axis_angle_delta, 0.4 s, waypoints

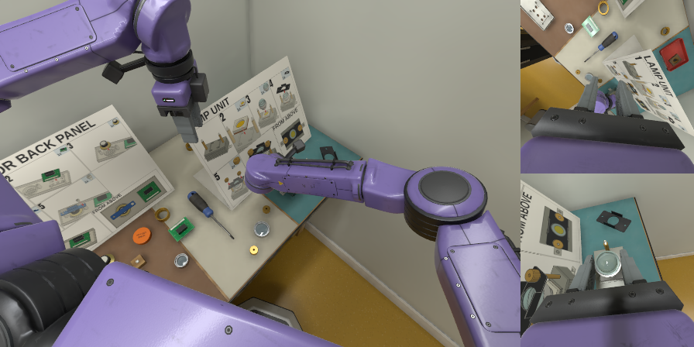R 559 44 83, 70 -34 -63, -44 -90 0, 45. L 396 256 334, -1 0 -100, 96 26 -1, 34. Base. Head 18 56. Camera 118 22 674, 53 17 -83, 31 -95 0

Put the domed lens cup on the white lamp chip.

right position: 0.0 0.0 -0.4; rotation: 0.37 -0.40 0.84 0.1; gripper: 3.5
left position: 0.0 0.0 0.0
base: 0.0 0.0 0.0
